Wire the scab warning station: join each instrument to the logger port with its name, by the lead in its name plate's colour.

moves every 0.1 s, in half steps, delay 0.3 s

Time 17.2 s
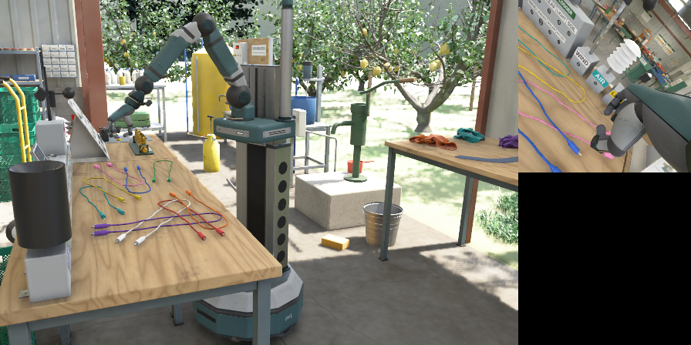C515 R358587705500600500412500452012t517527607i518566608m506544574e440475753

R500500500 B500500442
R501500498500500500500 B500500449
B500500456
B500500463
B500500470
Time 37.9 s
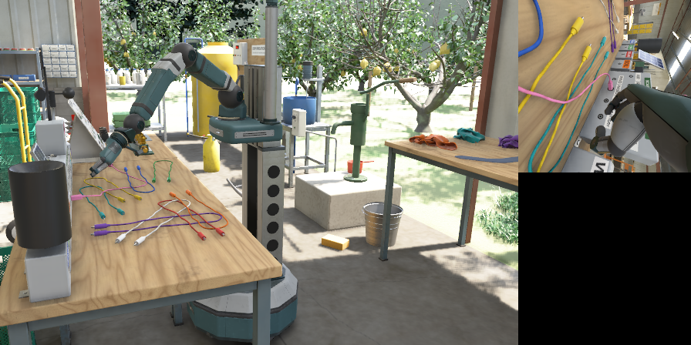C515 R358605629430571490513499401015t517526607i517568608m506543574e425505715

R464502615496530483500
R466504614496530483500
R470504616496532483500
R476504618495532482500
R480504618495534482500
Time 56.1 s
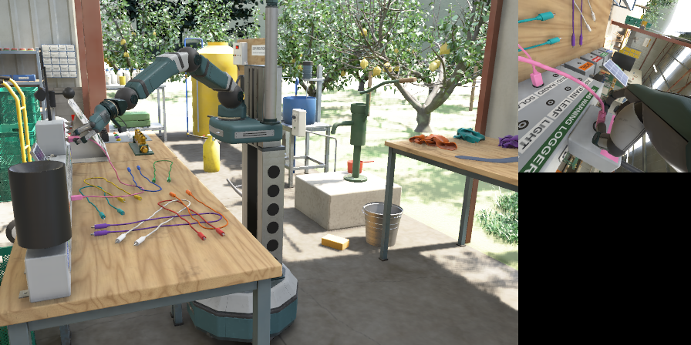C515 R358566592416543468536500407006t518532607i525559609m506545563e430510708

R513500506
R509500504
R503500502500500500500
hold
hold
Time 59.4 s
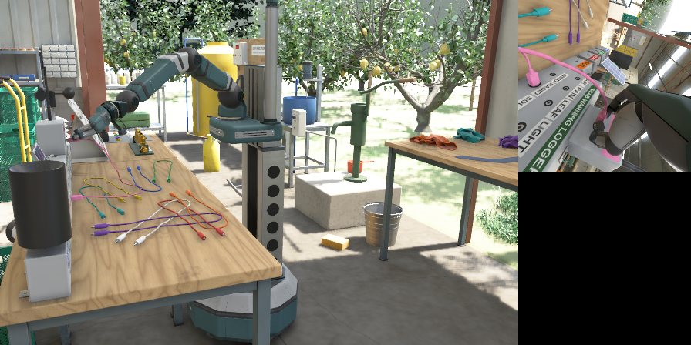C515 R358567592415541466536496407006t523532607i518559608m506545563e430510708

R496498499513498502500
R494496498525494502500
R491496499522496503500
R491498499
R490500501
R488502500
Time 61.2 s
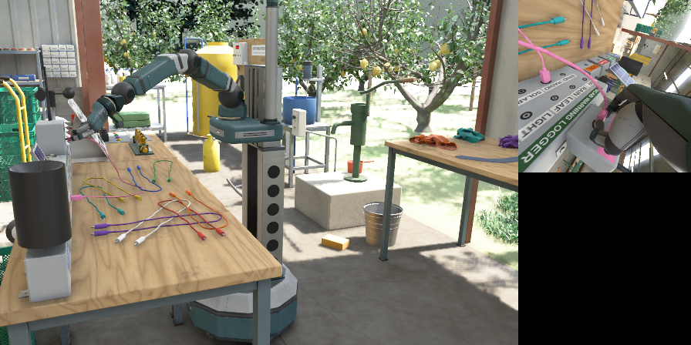C515 R357566592416546471539514409005t523533607i518560608m506545563e430512707

R491504499513498499500
R493504496516496498500t499529478
R496504495513496499500
R494504494503498499500
R494504494496502499500
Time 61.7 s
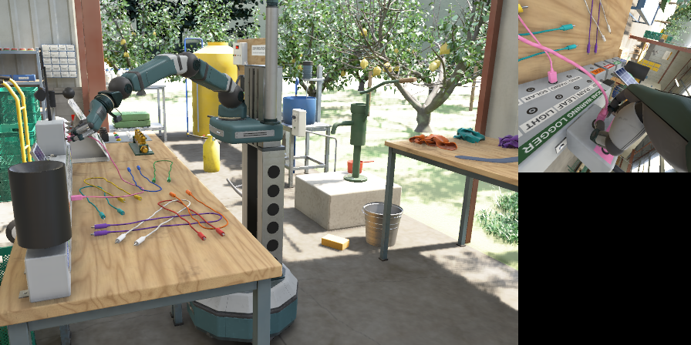C515 R357566592417549473542522412005t522533607i518561608m506545563e429515706

R495504497490502501500
R495506497489502502500
R495506497487502501500
R495504497487504501500
R495504497488502500500
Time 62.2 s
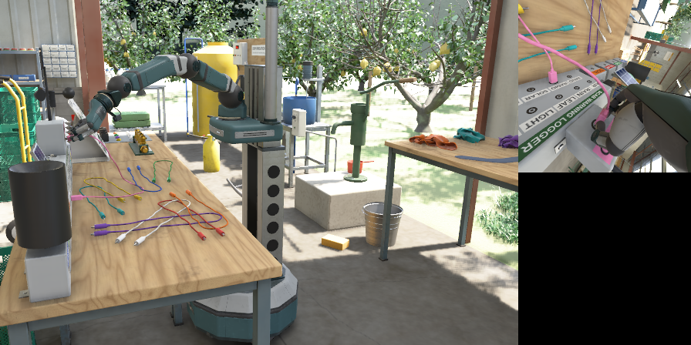C515 R357565591417549473541521412005t521533607i518561608m506545563e429516705

R497504498493502500500
R495504497503500499500
R493504496512498500500
R492504497512498500500
hold
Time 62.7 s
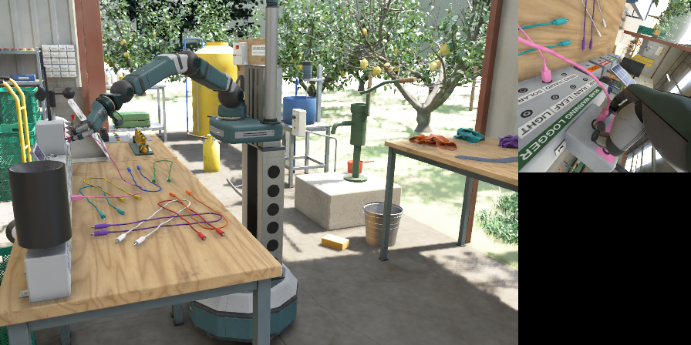C515 R357566591416546471540514409005t520533607i518561609m506545563e429513707

R493504500
Rt500529479i507470475
hold
R494504498
hold
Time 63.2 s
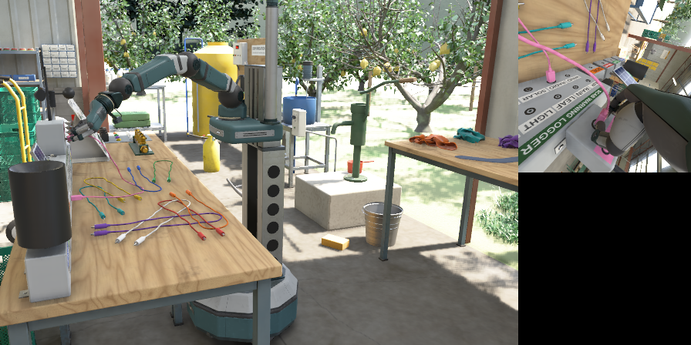C515 R357566591416547472541519411005t521533607i518561608m506545563e429514706

R491506499
R489506498
R487506498
R485508497
R483508496
R483508496t502529478i507470477
hold
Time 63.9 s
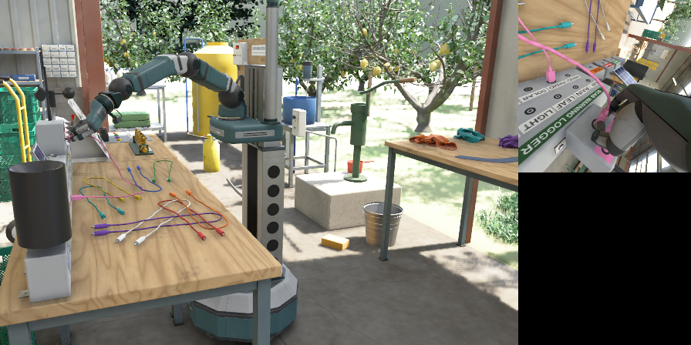C515 R357565591416547472541519411005t521533607i518561608m506545563e429515706

hold
hold
hold
hold
R496504499
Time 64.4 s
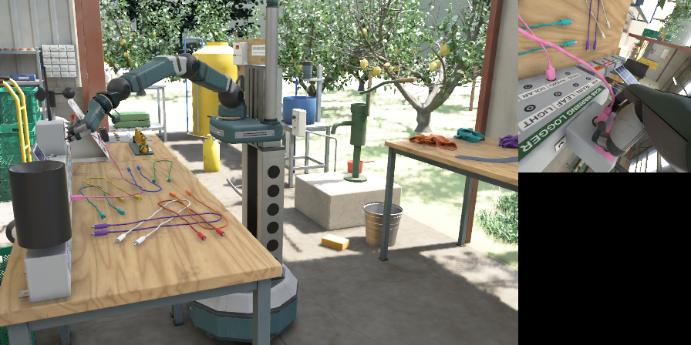C515 R355565591416547472540519411005t519533607i518561609m506545563e428516706

R499500502500500500500
R499500502
R499500502t502523485i506475483
Rt501509496i502490496
Rt500499500i500501500
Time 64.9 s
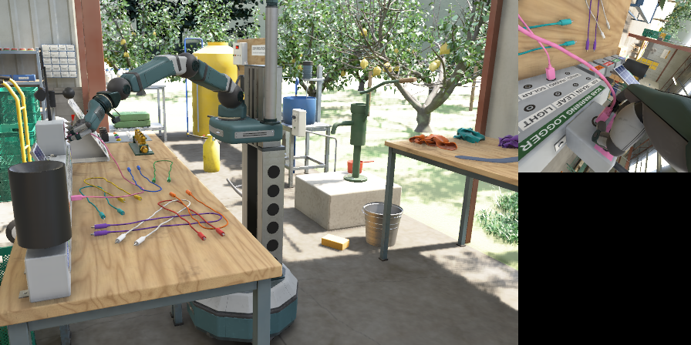C515 R355565591416547472540519411005t519533607i518561609m506545563e428515706

Rt500497500i500503500
Rt500495500i499506500
Rt498489501i499510499m500499505
Rt498492501i499507499m500498507
Rt498496499m500498507
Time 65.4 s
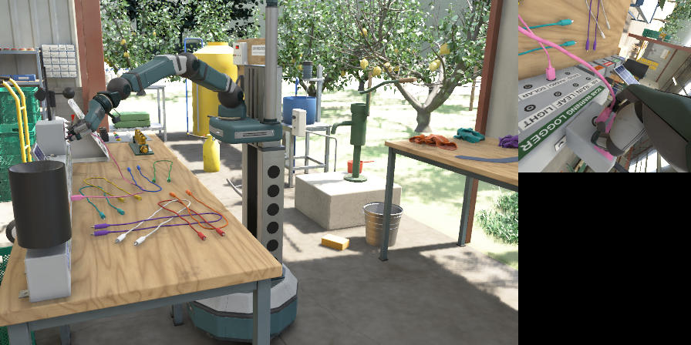C515 R355565591416547472540519411008t520531607i518563609m506545563e429515706

R502500501i500500499m500500506
R508502505t499501499m500500504
R518506509500498500500m500500503
R526508512
R527510513500498500500
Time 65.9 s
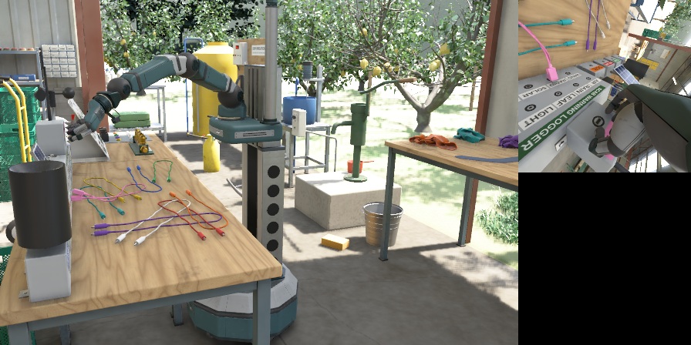C515 R355565591416547472540519411019t517523606i517571608m506543572e429515706

R526508512500498500500
R521506511500498500500
R513504509
hold
hold
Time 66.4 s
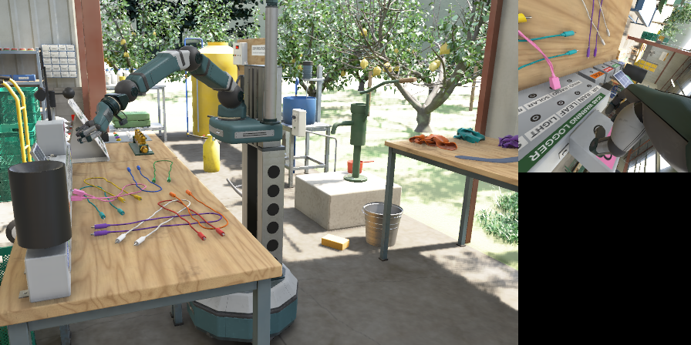C515 R362567594417547470542519411018t517523606i517570607m506543574e431509708

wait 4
Rt500503499i500497499
Rt501513496i502488495m500500498
Rt501506499i501495499m500501500
R501498503t502515495i503487495m500500498
Rt500498501i500500502m500500501
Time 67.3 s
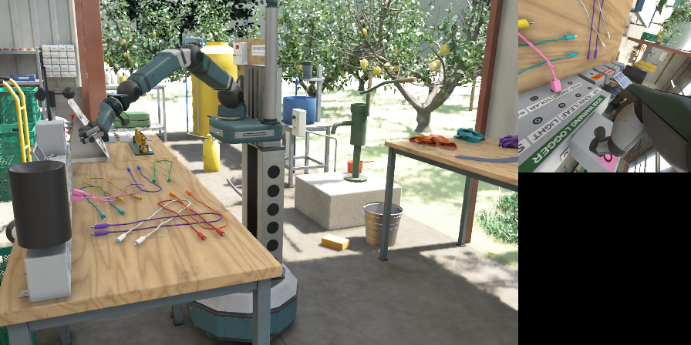C515 R363568595417547470542519412016t517525606i517569607m506543574e432507709

R505496503t499493502i498506503m500500502
R523488508500498500500m500500502
R541482517500496500500
R553498539500496500500
R555526562500496500500
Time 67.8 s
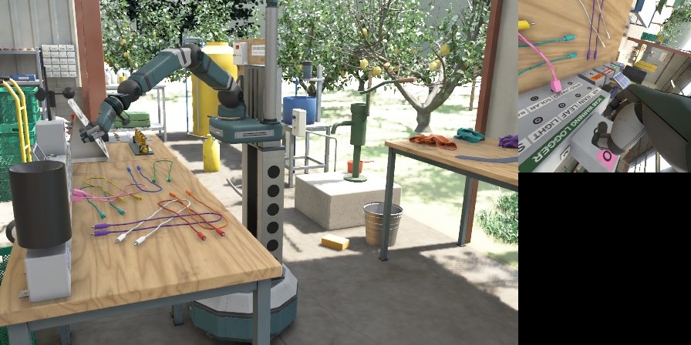C515 R364567595417547470543519412009t517530605i518564607m506543574e432506709

R551548579
R547558585i500499500
R545558589t501503500i501496499m500500499
R542554589t500500501i500499500m500501500
R539544583m500501500
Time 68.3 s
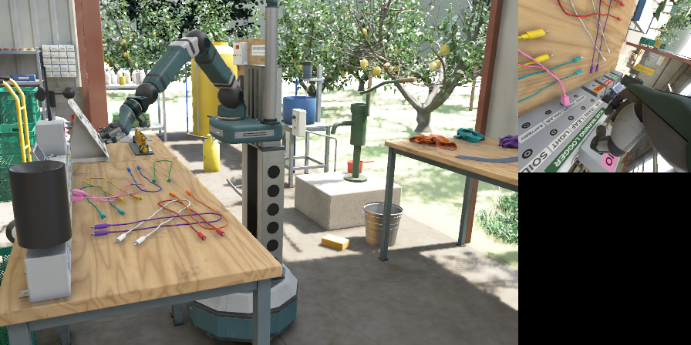C515 R377572609418546467545519413014t517527606i517567608m506543574e438494716

R534534572t500499500m500500501
R520520546
hold
hold
hold
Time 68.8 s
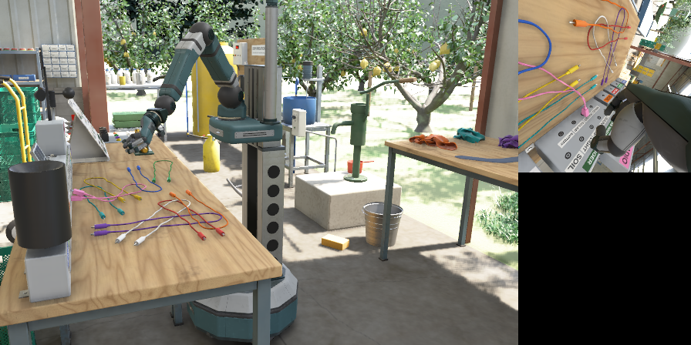C515 R387583629418547467545519413013t517527606i517566608m506544574e442486723

hold
hold
B499500504
B496500514
B492500530
R504498501 B487499545
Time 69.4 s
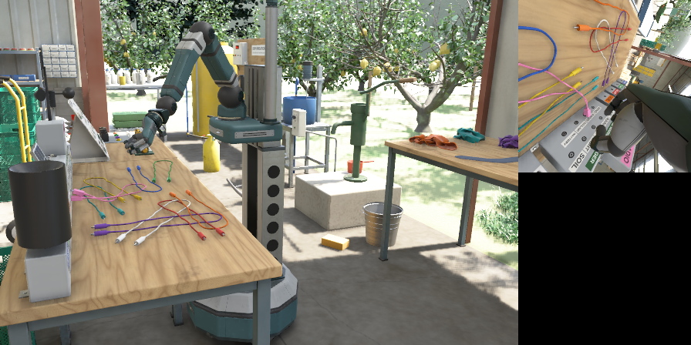C515 R387584630418547468545519413013t517527606i517566608m506544575e442485724

R506498499 B484499559
B481499568
B480499574
R500500500 B479499576
B479498576
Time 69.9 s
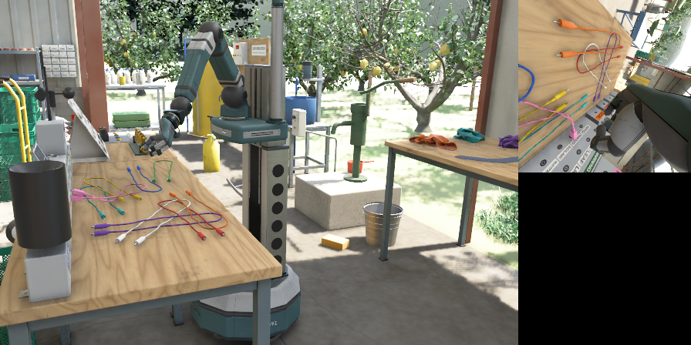C515 R410584622422547458555519419013t517527606i517566608m506544575e453485722

B480499571
B482499563
B486499550
B490499538
R497500501 B494500521
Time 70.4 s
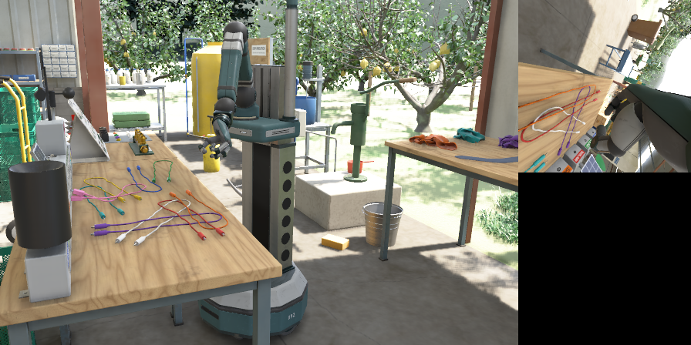C515 R463584614436547439575519436013t517527606i517566608m506544575e478485722

B498500509
R496500499 B500500505
B500500511
B500500520
R503500502 B500500528
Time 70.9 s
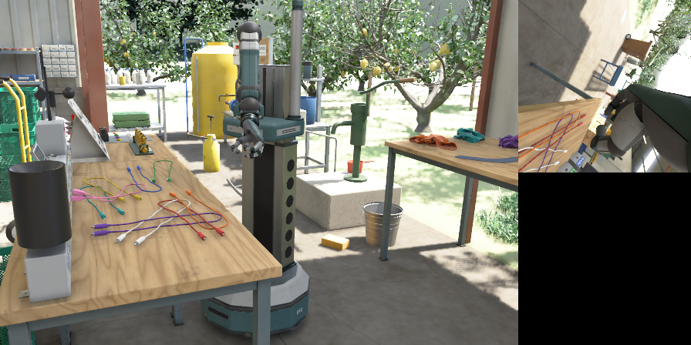C515 R486584616443547432581519445013t517527606i517566608m506544575e489485725

R502500501 B500500535
B500500540
B500500547
R502500501 B500500553
B500500559
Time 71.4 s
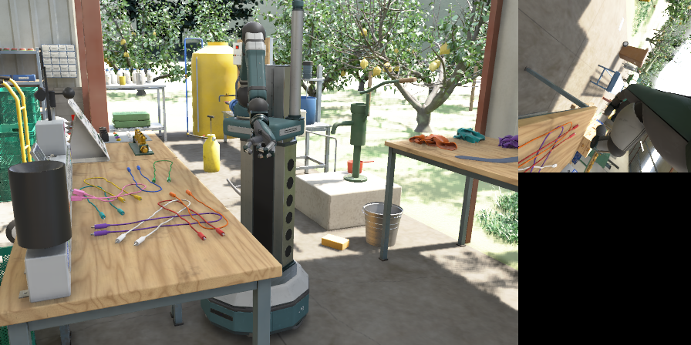C515 R499584615449547428585519451013t517527606i517566608m506544575e494485724

B500500564
B500500569
R502498501 B500500574
B500500577
B500500581
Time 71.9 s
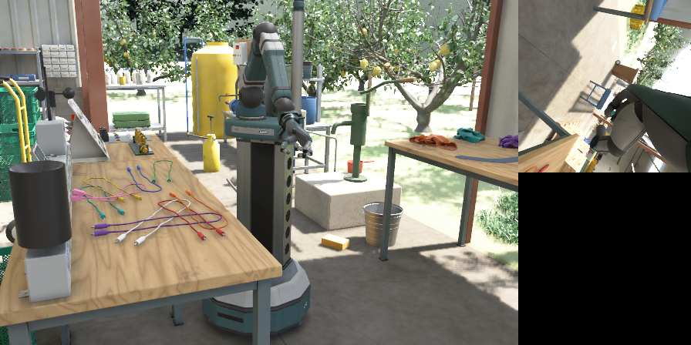C515 R533584619463547420593519469013t517527606i517566608m506544575e507485725

R500500500 B500500584
B500500587
B500500589
R502500501 B500500590
B500500591
